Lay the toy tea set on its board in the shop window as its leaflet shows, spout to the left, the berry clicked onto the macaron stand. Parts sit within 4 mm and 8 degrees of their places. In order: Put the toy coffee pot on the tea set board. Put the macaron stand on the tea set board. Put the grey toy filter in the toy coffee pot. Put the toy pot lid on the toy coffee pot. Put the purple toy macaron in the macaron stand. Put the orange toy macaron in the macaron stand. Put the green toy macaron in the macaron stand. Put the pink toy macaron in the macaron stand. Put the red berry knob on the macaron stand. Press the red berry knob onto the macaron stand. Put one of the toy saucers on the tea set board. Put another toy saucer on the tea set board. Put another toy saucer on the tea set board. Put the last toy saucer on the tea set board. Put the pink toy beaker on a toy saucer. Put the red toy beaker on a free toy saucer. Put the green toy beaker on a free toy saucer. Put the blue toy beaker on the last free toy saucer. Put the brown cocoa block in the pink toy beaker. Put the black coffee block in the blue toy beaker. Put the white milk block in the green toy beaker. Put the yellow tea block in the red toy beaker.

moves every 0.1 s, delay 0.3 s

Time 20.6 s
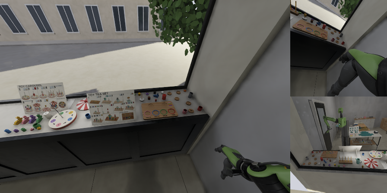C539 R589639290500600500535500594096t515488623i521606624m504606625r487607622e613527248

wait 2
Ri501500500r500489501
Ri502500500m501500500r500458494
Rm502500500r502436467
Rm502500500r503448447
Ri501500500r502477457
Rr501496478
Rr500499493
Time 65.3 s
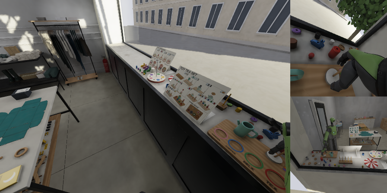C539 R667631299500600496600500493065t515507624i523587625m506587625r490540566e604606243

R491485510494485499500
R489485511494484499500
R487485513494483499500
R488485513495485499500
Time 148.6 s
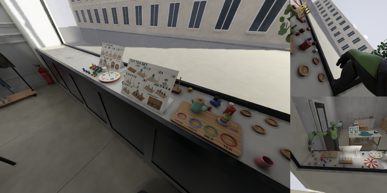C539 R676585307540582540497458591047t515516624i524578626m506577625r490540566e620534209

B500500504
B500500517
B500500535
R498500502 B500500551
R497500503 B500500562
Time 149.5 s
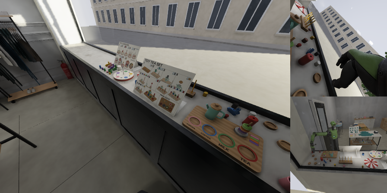C539 R676585307540582540497457590047t515516624i524578626m506577625r490540566e619534205

B500500532
R501499498 B501500515
B505500510
R501500498 B512500517
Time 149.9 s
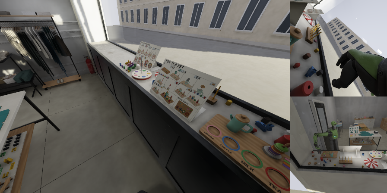C539 R676585307540582540497458591047t515516624i524578626m506577625r490540566e620534207

R500501501 B521501532
B529501546
R499501506 B537502558
B543503567
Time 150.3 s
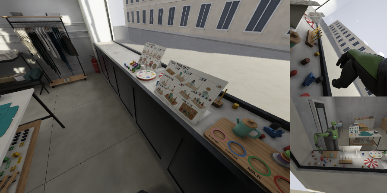C538 R676585307540582541497457590047t515516624i524578626m506577625r490540566e620534208

R498500502 B547503574
B550503577
B551504579
R498499500500499499500 B551504580
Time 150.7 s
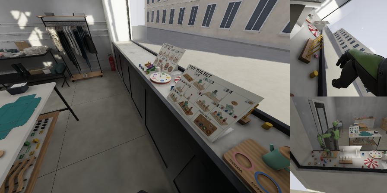C539 R676585307540582540497457590047t515516624i524578626m506577625r490540566e618534204

B548504574
B544503567
B538502559
R500498497 B532502549
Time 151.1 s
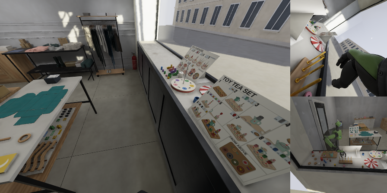C539 R675585307540582540496458591047t515516624i524578626m506577625r490540566e619534208

B524501537
R500499498 B516501523
B507501510
R500498496
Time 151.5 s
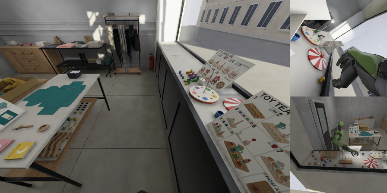C539 R676585307540582540496458591047t515516624i524578626m506577625r490540566e619534205

hold
hold
hold
R500501501
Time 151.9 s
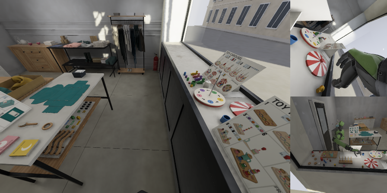C539 R676585307540582540496458590047t515516624i524578626m506577625r490540566e620534209

hold
hold
hold
hold
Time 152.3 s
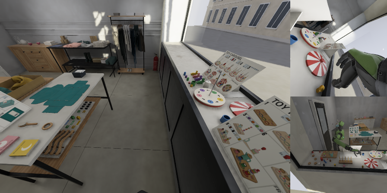C539 R676585307540582540496458590047t515516624i524578626m506577625r490540566e620534208

R504505495498499501500 B500500500
R509511488497498502500
R515517479495497503500
R517520473494496504500
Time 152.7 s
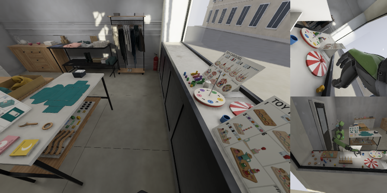C539 R676585307540582540495458590047t515516624i524578626m506577625r490540566e620534208

R518522468492495505500
R516521464492495505500
R515520462492496505500
R513519460492496505500
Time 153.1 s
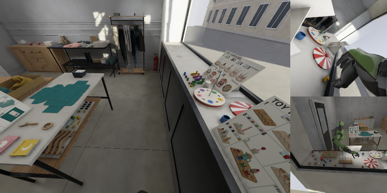C539 R682593297534587536493464593047t515516624i524578626m506577625r490540566e621537209

R511518459492496505500
R509519459492496504500
R507519460492497503500
R506520460492497502500
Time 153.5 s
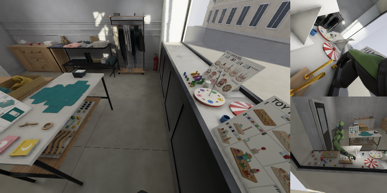C539 R688601281525593528489474596047t515516624i524578626m506577625r490540566e622542209

R506521461492498501500
R505521463492498500500
R504519467493498500500
R503517473493499499500
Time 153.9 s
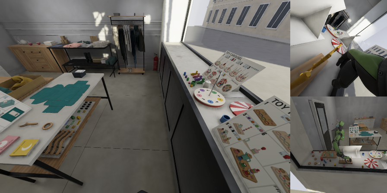C539 R690610263520596519485483597047t515516624i524578626m506577625r490540566e622547208

R503513480495500499500
R502509487496500499500
R501505493
hold
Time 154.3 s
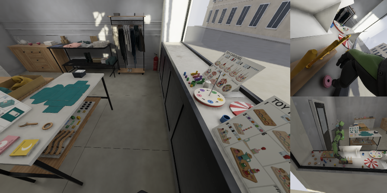C539 R692618250521597510483493598047t515516624i524578626m506577625r490540566e623551207

hold
hold
R500505499500500499500
R500512499499501498500
R500517499499501497500
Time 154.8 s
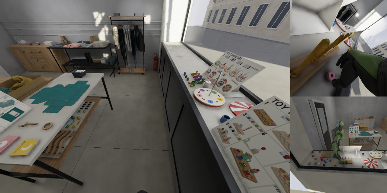C539 R692619248521597508483496598047t515516624i524578626m506577625r490540566e623552207

R500518500500502497500
R499515500500502498500
R499510500500501498500
R500505500
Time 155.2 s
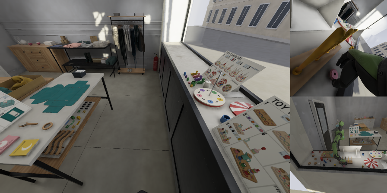C539 R693626247525597507484497599047t515516624i524578626m506577625r490540566e622554205

R500502500
hold
Ri500499499
hold
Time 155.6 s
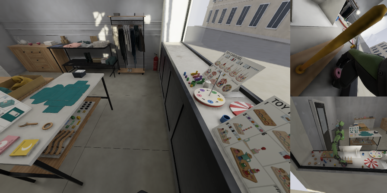C539 R693628247527596507485497599047t515516624i524578626m506577625r490540566e622554204

hold
Rt500505500i500496500m500496500
hold
Rt500505500i500496500m500496500
Rt500504500i500496500m500496500
Rt500504500i500496500m500496500
Rt500504500i500496500m500496500
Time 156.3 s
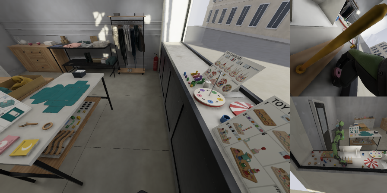C539 R693628247527596507485497599039t515520624i524573625m506574625r490540566e622554204

Rt500499500i500496500m500501500
Rt500503499i500499500m500499500
Rt500508498i499498499m500497499r500500498
Rt501514497i499496499m500494499r500500497
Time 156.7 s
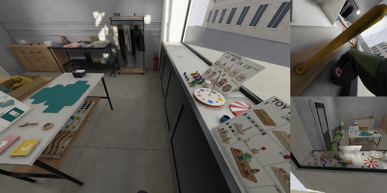C539 R693628247527596507485497599034t515522625i524570625m506571625r490540566e622554204

R500496500500500501500i499495499
R500489500500499502500i499494499m500494498r500500497
R500479504501498503500r500500497
R500470510502497503500
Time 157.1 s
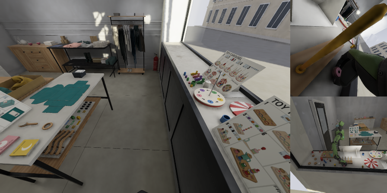C539 R693628247526596507485497599032t515524624i524570625m506571625r490540563e622554204

R501466521504498501500t501512498r500500497
R501468534506501499500
R499477543507505499500i500494499r500501497
R497489544507510501500
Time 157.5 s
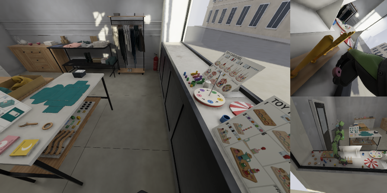C539 R693619250523597509483495598031t515524624i523570625m506570625r490540561e623552206

R496499539506513502500
R496503531505513502500r500501498
R496504522504510501500
R496503516503507501500
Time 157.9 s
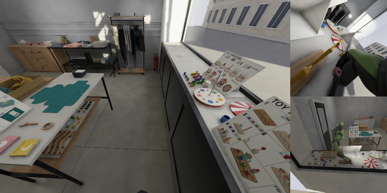C539 R692611269524596516495485599031t515524624i524570625m506570625r490541557e623546210

R497502509502505501500
R499501504
hold
hold
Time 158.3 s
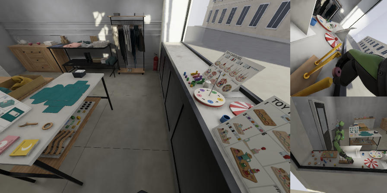C539 R691613276524595517506481598031t515524624i524570625m506570625r490542556e622545210

hold
R499498500
R499494500e500494500
R500487500e500486500
R499480500e500480500
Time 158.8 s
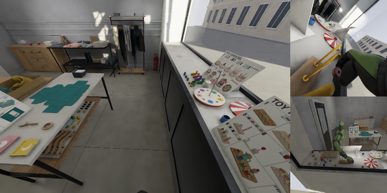C539 R691613276524595517507480598031t515524624i524570625m506570625r490542556e622545210

R499475500e500477501
R499470500e500474502
R500471500e500475501
R499474499e500476501
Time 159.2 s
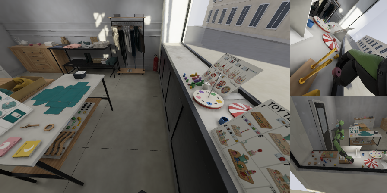C539 R691612276524595517507480598031t515524624i524570625m506570625r490542556e622546210

R499477499e500477500
R499476499e500477500
R499475500e500476501
R499475500e500476501
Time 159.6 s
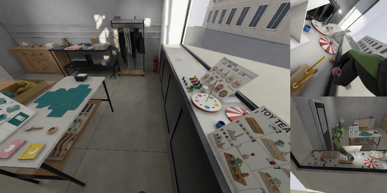C539 R691611276524596518506480598031t515524624i524570625m506570625r490542556e622546210

R499477500e500477500
R499477499e500477500
R499477499e500477500
R499479500e500478500
